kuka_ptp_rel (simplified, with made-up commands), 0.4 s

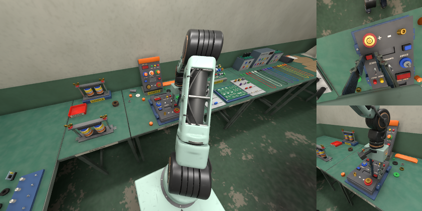R joints 30 39 3 94 -2 48 -25, 498 -250 84, -1 1 -100, 3 100 1, 37. Torso joints 325. Base. Camera -5 105 682, 64 -26 -72, -37 -93 0

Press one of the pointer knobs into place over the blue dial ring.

PTP_REL {A1 -0.96, A2 -3.04, A3 0.09, A4 1.42, A5 0.14, A6 1.60, A7 0.98}
